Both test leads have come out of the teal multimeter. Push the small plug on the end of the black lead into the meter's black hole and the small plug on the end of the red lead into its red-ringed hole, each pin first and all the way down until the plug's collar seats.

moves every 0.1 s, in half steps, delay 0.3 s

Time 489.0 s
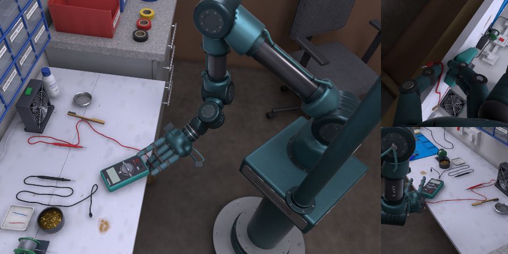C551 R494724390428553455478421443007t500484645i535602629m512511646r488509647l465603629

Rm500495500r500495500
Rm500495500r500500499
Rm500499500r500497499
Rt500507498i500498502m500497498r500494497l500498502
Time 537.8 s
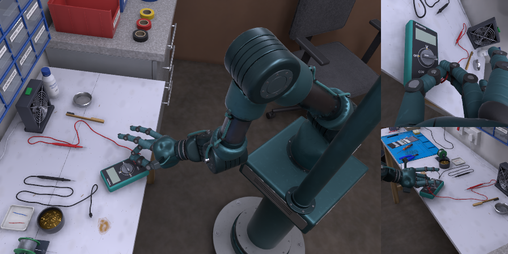C551 R482706385413548516468424557000t500494644i535578645m512499646r488501646l465578645

Rt500509496m500494497r500493497
R501502497t500506498i500504498m500496498r500496498l500504498
R502506496i500509496l500508496
R502508499i500510495l500509495
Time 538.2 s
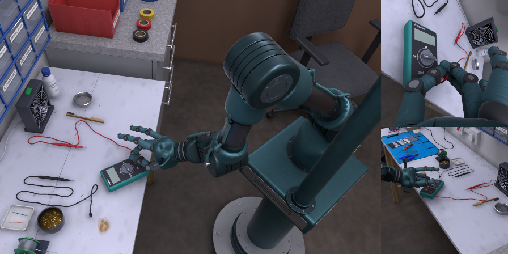C551 R482706386413547516469423556000t500494644i535577646m512500647r488501647l465578645

R500508500i500508496r500495498l500508496
Ri500505497l500506497
Ri500503498
Ri500502498
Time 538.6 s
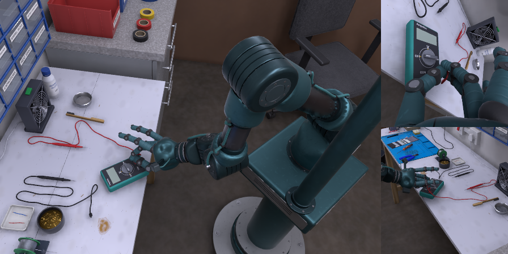C551 R482707385413547516469423556000t500494645i535587641m512501647r488502647l465586641

Rl500501499
hold
R500502500
R501504502i500501500
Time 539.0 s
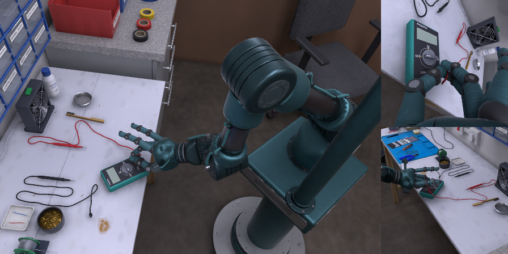C551 R482707385413547516469423556000t500494645i535590639m512501647r488501647l465590639

R500504500
R500506500
hold
Ri500501499l500501499
Ri500502499l500502499
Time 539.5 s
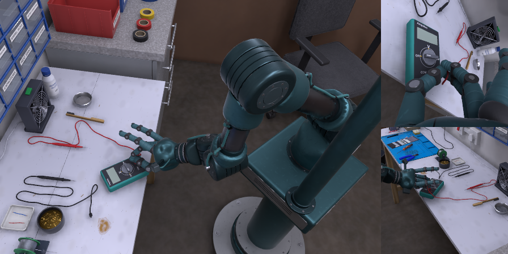C551 R482708385413547516469423556000t500494645i535591638m512501647r488502647l465591638

Ri500502498l500503498
Ri500502498
Rl500502499
R501500502i500502499
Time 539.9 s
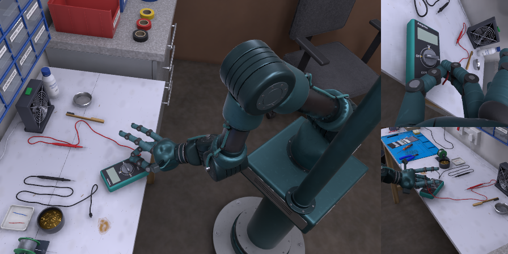C551 R482708385413547516469423556000t500495644i535593637m512501647r488502647l465592637

R503496501i500502499l500501499
R504496502l500502498
R504498502l500502498
R502502503i500498501l500498501
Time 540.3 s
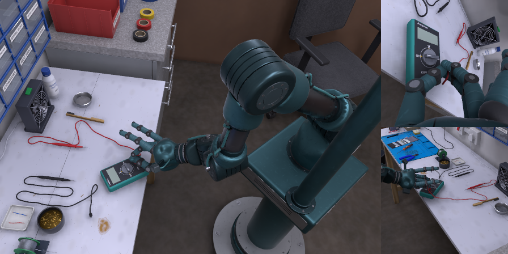C551 R482708385413547516469423556000t500494645i535595635m512501647r488502647l465595636

R500504500i500497502l500496503
R499504498i500497502l500496503
R499504498
R499504498
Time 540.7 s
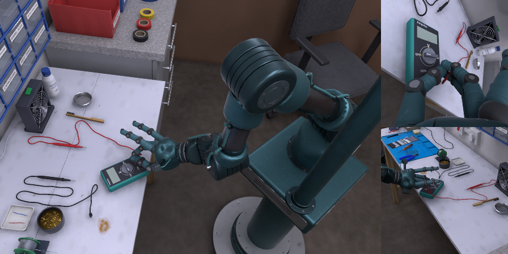C551 R483708386413547516469423556000t500494645i535593636m512501647r488502647l465594636

hold
Rl500501500
Ri500501499l500501499
Ri500502499l500501499
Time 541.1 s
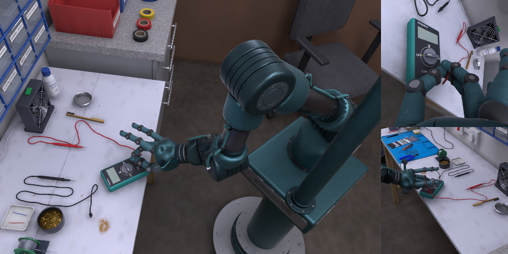C551 R482708385413547516469423556000t500494645i535592637m512501647r488502647l465592638

Rl500504497
Ri500502499
R498500501
R498494501l500504497
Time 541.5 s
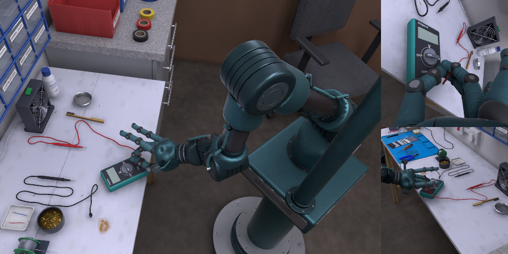C551 R482708385413547516469423556000t500494645i535594636m512501647r488502647l465591639

R502494503
R506496506
R506502506l500499500
R504504502i500499501l500499501
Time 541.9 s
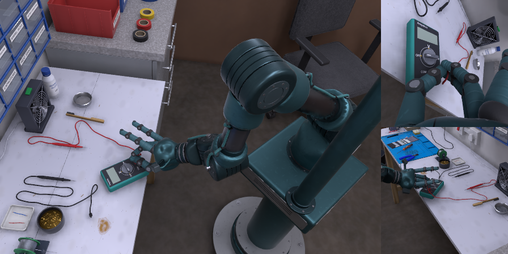C551 R482707385413547517469423556000t500494645i535595636m512501647r488502647l465598634

R500504500l500499501
R499504498i500499500
R496502498i500501499
Ri500501499
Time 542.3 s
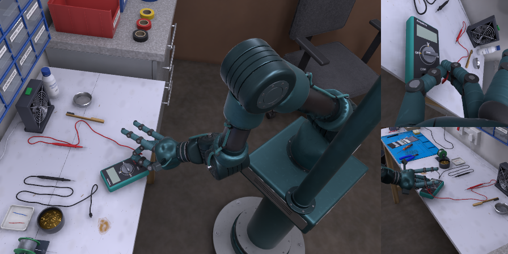C551 R483708386413547516469423556000t500494645i535595636m512501647r488502647l465596635

R496500498i500498502
R495500496i500497502
Ri500499501
R498500497i500502498
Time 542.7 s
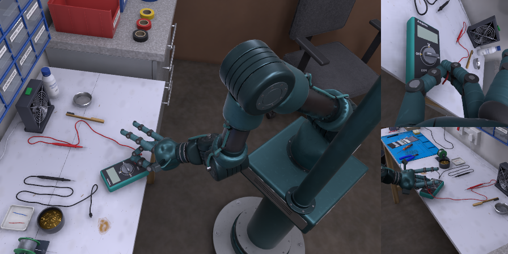C551 R483708386413547516469423556000t500494645i535595636m512501647r488502647l465596635

R499500498t500506497i500504497r500494497l500499501
Rt500507497i500503498m500493497r500493497l500498501
Rt500508496i500501499l500497502
Rt500509495m500492496r500492496l500497502
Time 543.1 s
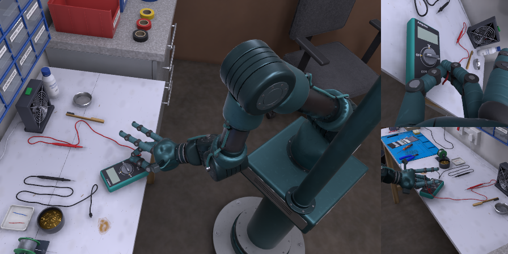C551 R482708385413547517469423556000t500494645i535592638m512501647r488502647l465596635

Rt500510495i500498501m500491496r500491496l500494504
Ri500495503l500493504
R500502500497500502500t500511495i500493504m500491496l500494504
R499502503492502502500i500493504l500494504
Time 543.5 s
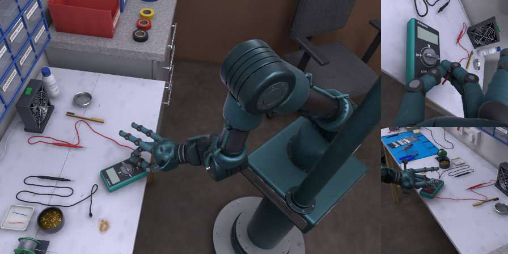C551 R482708385413547516469423556000t500494645i535592637m512501647r488502647l465592638

R500502504489502505500i500493504l500494503
R501500506484504505500t500509495i500494503m500492496r500492496l500497501
R503502505483504506500t500510495m500491496r500491496l500499500
R501502506483504506500t500511494l500498501
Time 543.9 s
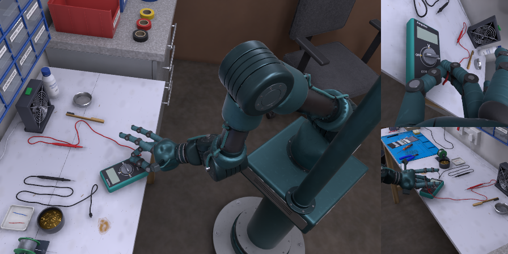C551 R482708385413546515471425560000t500494645i535584642m512501647r488502647l465584643

R501502506484504508500t500510495i500498501l500497502
R501502506484504508500t500506497i500501499m500495497r500494497l500499500
R501502506485504507500i500506497l500505497
R500502504489502505500i500509495m500495498r500495498l500508495
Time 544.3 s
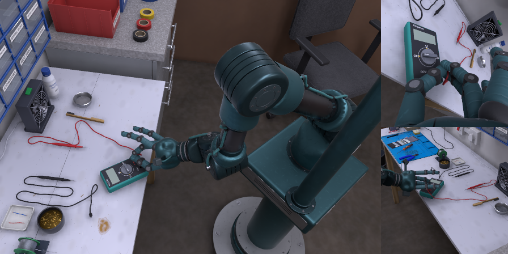C551 R482708386411545513475431568000t500494644i535580644m512501647r488502647l465582644

R499504503494502501500i500509495l500509495
Rt500507497i500507496m500494497r500494497l500507496
R500502500m500493497r500493497l500505497
Rt500508496m500492496
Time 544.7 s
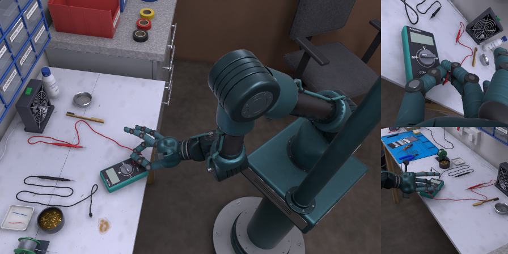C551 R483708387410542510479437575000t500494644i535587641m512501647r488502647l465586641

Rt500509496r500492496l500501500
Rt500508497i500499500m500493497r500493497
R501506502t500506498i500500499m500495498r500494498l500500499
R501508502i500502498l500504497
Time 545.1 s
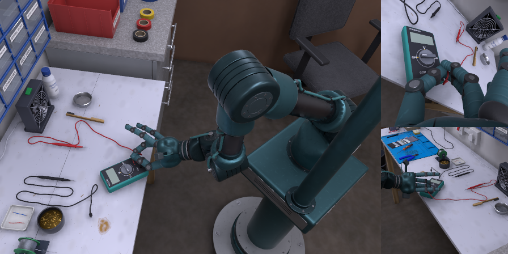C551 R483708387410543511479437575000t500494644i535592637m512501647r488502647l465592637

R503510501t500506497m500494497l500504497
R501510502t500507497i500502499m500493497r500493497l500501499
R501510502500500500500i500500501l500500499
R500510500t500505497i500500501m500494497r500494497l500499500
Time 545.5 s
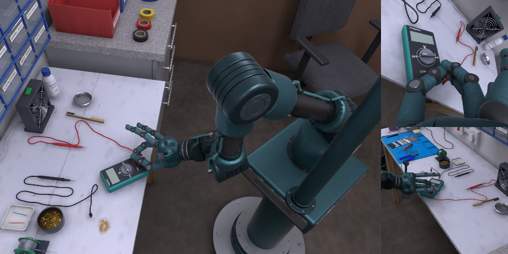C551 R483709387410542511479437575000t500495645i535593636m512502647r488503647l465596635

R500510500i500501500
Ri500502499
Ri500504497l500501500
hold
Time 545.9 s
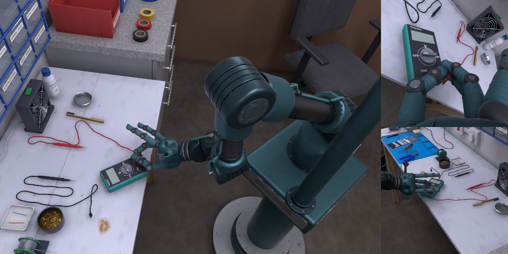C551 R483710387410542511479437575000t500496644i535595636m512502647r488504647l465594635

hold
R498510501
R498514501
R498516501
R499518503
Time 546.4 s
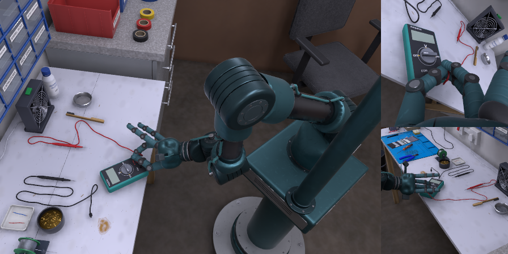C551 R483710387410542511479437575000t500496644i535598633m512502647r488504647l465596635

R499520503
R499520503
hold
hold
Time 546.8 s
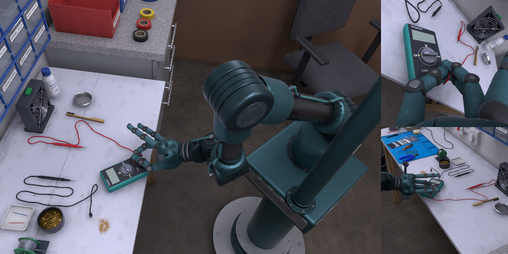C551 R483711387410542511479437575000t500496643i535598633m512502647r488505647l465595635

Rt500505498i500499500m500492496r500490496
R499516503
R499518503t500506498i500499501m500490496r500488496l500499501
Rt500507497
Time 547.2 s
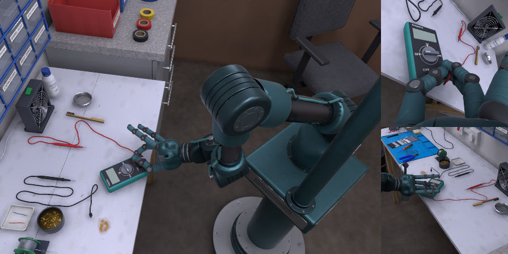C551 R483711387410542510480437575000t500497643i535598633m512503647r488505647l465595635

Ri500502499m500489496r500486495
R498516504t500507496m500488495l500500499
hold
Rt500509495i500499501m500487493r500484493l500500499
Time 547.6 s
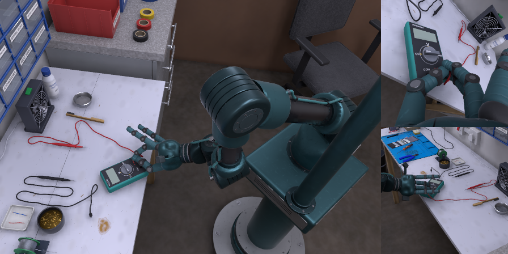C551 R484712387410542511480437575000t500498643i535596635m512503647r488506648l465595636

R498514504t500507496m500489494r500486494
R497508502t500498499i500502498m500499497r500495496l500507495
R497502502t500488501i500505496m500509499r500505498l500507495
R497496502t500485502i500508493m500512500r500509499l500512490
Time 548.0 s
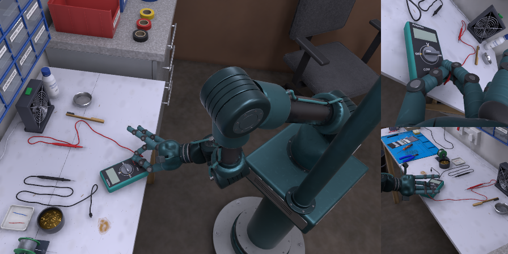C551 R483712387410542511480437575000t500498643i535595635m512502647r488506648l465591639

R497494502t500483503r500510501l500508493
Rt500485503i500504496r500509501l500504497
R500498500t500494501i500503497r500503500l500504496
Ri500503497r500499500
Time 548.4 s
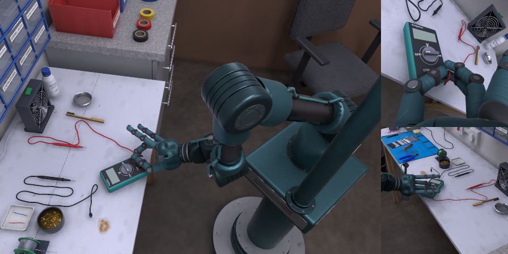C551 R483711387410542511479437575002t500490643i535599632m512511646r488511646l465598633

R500498500t500501500i500503498r500499500l500502498
R500498500r500499500l500501499
Ri500503498
hold
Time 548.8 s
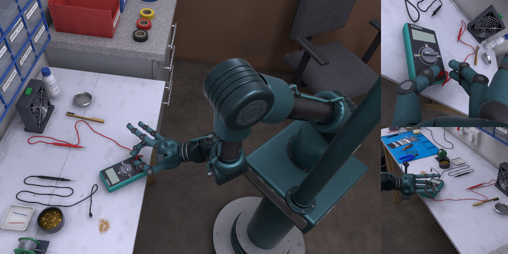C551 R483711387410542511479437575015t500482645i535600632m512515647r488516647l465602629

hold
R500490500t500497500m500503500r500503500
R501482502
R500478504500498493500t500497500m500503500
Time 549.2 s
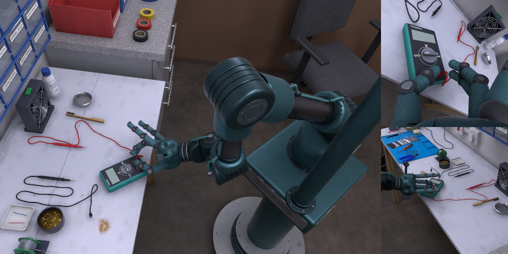C551 R483710387410542511479437575014t500483645i535602630m512515647r488515647l465602629

R499482503501496486500
R498480501500494481500
R502476499499490475500
R502470499498488473500
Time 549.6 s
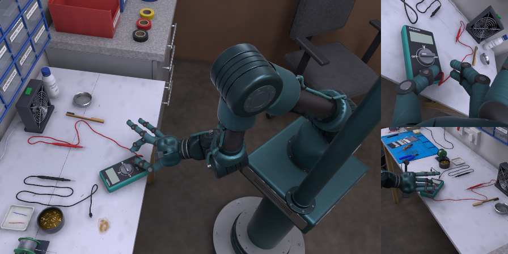C551 R483707388412546510476438575020t500480645i535602630m512518647r488518647l465602629

R501466497497486469500
R500470496498486466500
R501472497497486469500
R502480499498488473500
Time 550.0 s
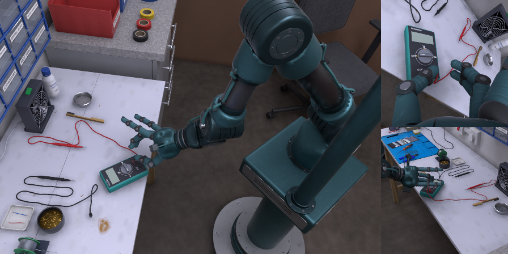C551 R483702388420560505462443573020t500480645i535602630m512519647r488518647l465602629

R503488501
hold
R500500500
hold
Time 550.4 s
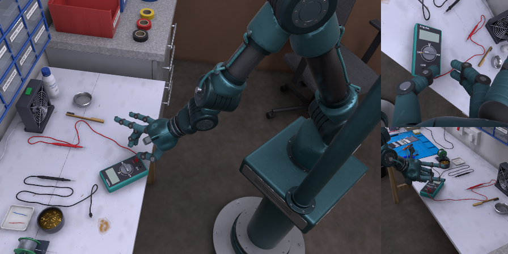C551 R483698387431572499448451570020t500480645i535602630m512519647r488518647l465602629

hold
R495482491502488496500
R489466479504476495500
R476460456506468494500
R467470436506464494500
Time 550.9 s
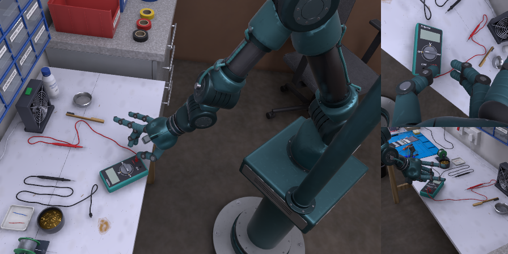C551 R483698387432573498447452570020t500480645i535602630m512519647r488518647l465602629

R459480422506462491500
R458490420506460491500
R457500418507460493500
R458506420506462494500
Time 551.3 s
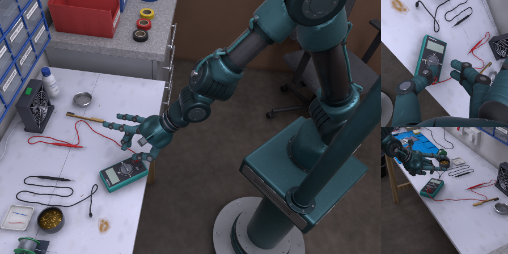C551 R479692379435576489433451556020t500480645i535602630m512519647r488518647l465602629

R457514418506462494500
R459520422505462492500
R460528424505460492500
R461536430506460494500
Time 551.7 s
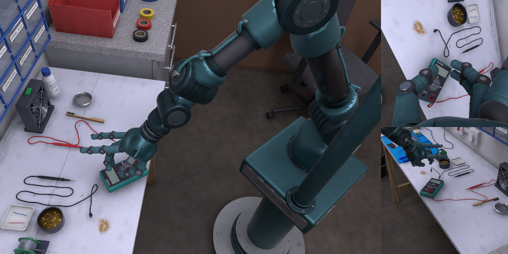C551 R470691361446580475417453531020t500480645i535602630m512519647r488518647l465602629

R469546442506460494500
R474550455506462494500
R483546473506468494500
R492538486504474495500
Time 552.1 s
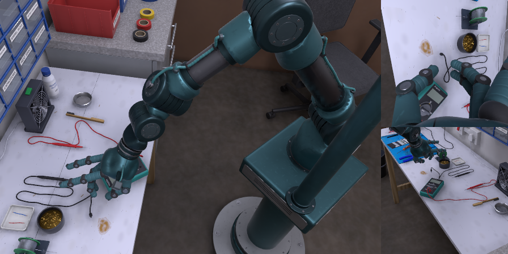C551 R463697346458584465410457505020t500480645i535602630m512519647r488518647l465602629

R498522497502484496500
hold
hold
hold
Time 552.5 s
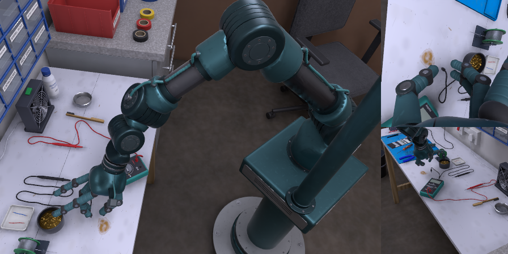C551 R460706340469587461410461484020t500480645i535602630m512519647r488518647l465602629

R490504506
R480512510
R475524513
R477532512
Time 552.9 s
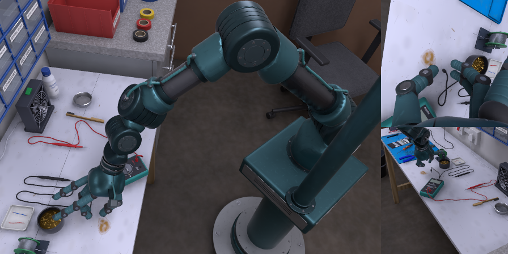C551 R459707341470587461410461483020t500480645i535602630m512519647r488518647l465602629

R484538508
R490536504
R497530499
R498520501
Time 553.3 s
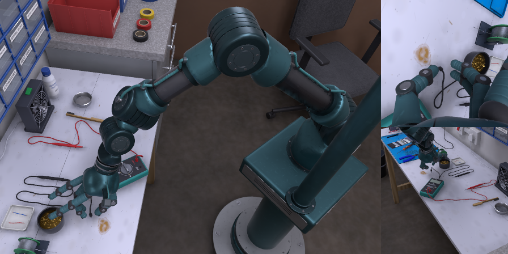C551 R455712343470587461409461483020t500480645i535602630m512519647r488518647l465602629

R502514499
hold
R500500500
hold
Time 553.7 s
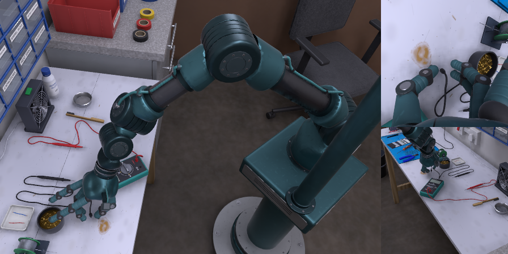C551 R455717343470587461409461483020t500480645i535602630m512519647r488518647l465602629

hold
Rt500504500m500496500r500496500
Rt500506500m500494500r500495500
R502500499r500495500
Rt500506500m500494500r500495500
Rt500506500m500494500r500495500
Rt500506500m500494500r500495500
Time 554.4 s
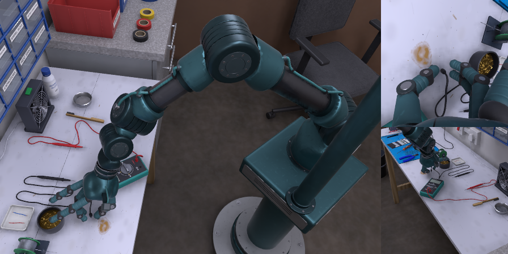C551 R455717343470587461409461483014t500483645i535602630m512515647r488515647l465602629

Rt500506500m500494500r500495500
Rt500501499m500499499r500499499
Rt500508496i500499500m500494497r500493496l500498502
Rt500515492i500497503m500490494r500486493l500494505
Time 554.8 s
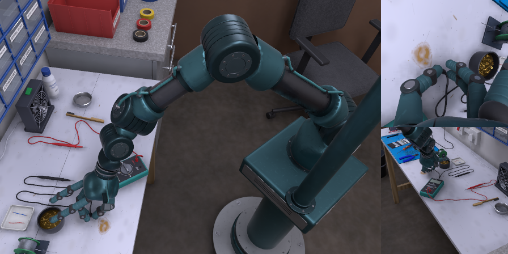C551 R455717343470587461409461483003t500488645i535602630m512508647r488510647l465602629

Rt500519490i500494505m500486493r500483492l500494505
Ri500494505l500494505
Ri500493505r500482492l500494505
Ri500494504l500493505
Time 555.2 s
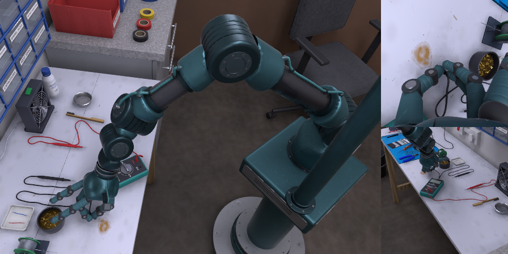C551 R455717343470587461409461483000t500491643i535598633m512501644r488510646l465599632

Ri500496503l500493505
Ri500495503l500493504
Rl500493504
hold
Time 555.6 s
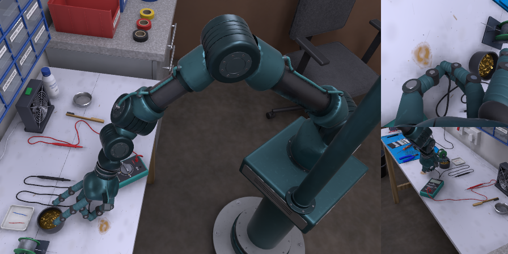C551 R455717343470587461409461483000t500492643i535590639m512500643r488510646l465592638

Ri500497501l500494503
Rt500516492i500497502
Ri500496502l500496502
Ri500496502r500481491l500496502
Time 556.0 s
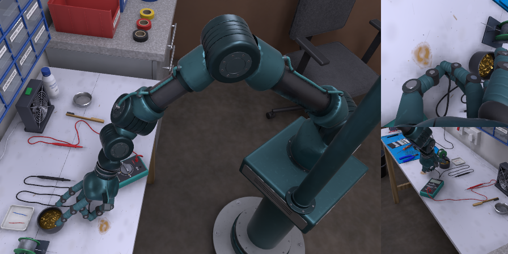C551 R455717343470587461409461483000t500492643i535586642m512500643r488510646l465584642

Ri500498501
R500496500i500498500
R502476503504502500500
R508450509509502499500i500498501
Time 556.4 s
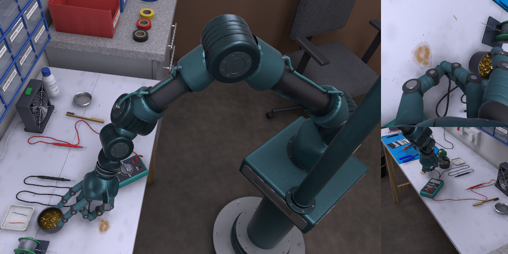C551 R455717343470587461409461483000t500492643i535581644m512500643r488510646l465579645

R522430524514502496500
R536424544516504495500
R549434561517504494500
R558450572517504494500
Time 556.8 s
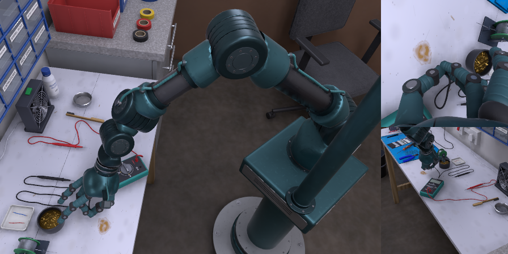C551 R457709345471589465409463482000t500492643i535579645m512500643r488510646l465578645

R565470580517504494500
R569484582517504494500
R569500582517504494500t500517491i500499500r500483492
R566510581517504494500
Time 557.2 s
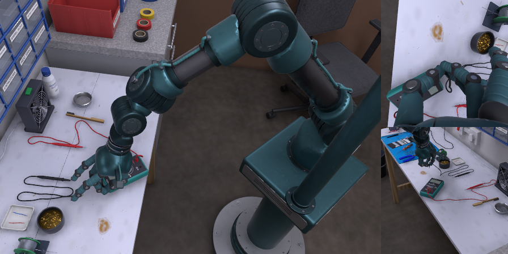C551 R468698359473593477407468481000t500492643i535579645m512500643r488510646l465578645

R560524571517504494500
R550534558517504494500
R533538538516504495500
R519536523512502497500
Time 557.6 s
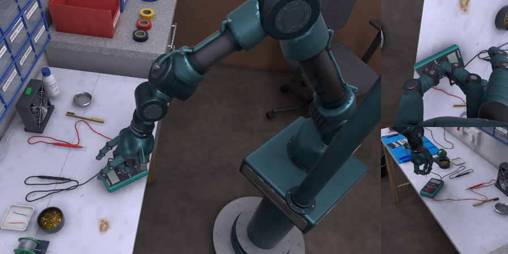C551 R481700375475596488406473480000t500492643i535577645m512500643r488510646l465578645

R507524507508502498500
hold
hold
hold
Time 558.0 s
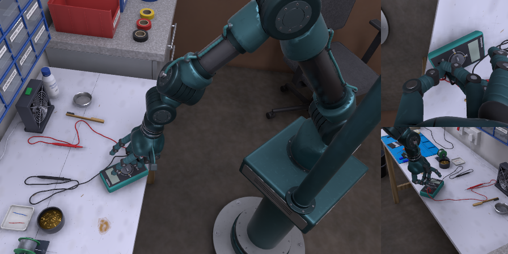C551 R485707381477597496405477479000t500492643i535578645m512500643r488510646l465578645

R500510500
R499518503
R499522503
R500516500
